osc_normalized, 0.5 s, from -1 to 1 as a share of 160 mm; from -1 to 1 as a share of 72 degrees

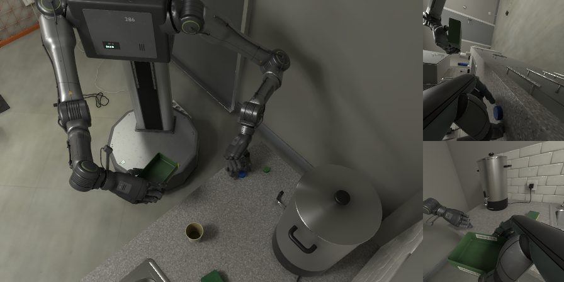R 670 178 1064, -57 32 -76, 49 87 0, 85, tips 18 4 148, 24 107 149, 4 107 149, -15 107 144, -33 105 130. L 548 506 926, 54 37 -76, -57 82 0, 30, tips 18 -23 148, 18 -89 149, 8 -52 88, -12 -48 78, -25 -46 71. Camera 1226 388 2210, -54 -1 -84, -6 100 3

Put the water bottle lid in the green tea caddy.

[0.001, 0.000, -0.001, 0.000, 0.000, 0.000, -0.23, 0.000, 0.000, 0.000, 0.000, 0.000, 0.000, 0.000, 0.000, 0.000, 0.000, 0.000, 0.000, 0.000, 0.000, 0.000, 0.002, -0.001, 0.012, 0.000, 0.000, 0.000, 0.67, 0.001, -0.046, -0.004, 0.001, 0.045, -0.007, 0.003, 0.000, -0.030, 0.001, 0.002, -0.028, 0.004, -0.001, -0.019]
